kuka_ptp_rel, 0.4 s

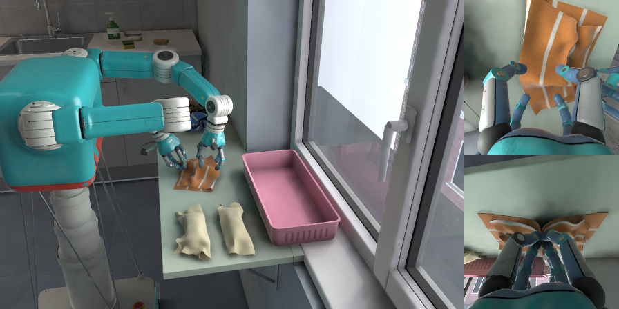R joints 93 13 -94 104 61 -83 78, 384 28 37, 43 -6 -90, 72 63 30, 5, tips 0 -9 124, 8 0 123, 0 10 125, -9 0 125. L joints 92 16 -91 61 -73 80 -82, 480 11 49, -18 2 -98, -78 -61 13, 63, tips 0 37 123, 39 0 123, 0 -39 123, -39 0 123. Torso joints 382. Base. Camera 335 -1285 768, 15 87 -47, 98 -18 -1

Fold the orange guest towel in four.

R: PTP_REL {A1 0.67, A2 0.52, A3 0.81, A4 0.64, A5 0.82, A6 -0.54, A7 -0.21}
R: GRIP(0.0)
L: PTP_REL {A1 0.35, A2 0.86, A3 0.12, A4 1.89, A5 0.06, A6 -0.05, A7 1.07}
L: GRIP(61.5)
L: SET_index({index_x -1.5, index_y 0.0, index_z 0.1})
L: SET_middle({middle_x 0.0, middle_y 0.9, middle_z 0.0})
L: SET_ring({ring_x 1.9, ring_y 0.0, ring_z -0.1})
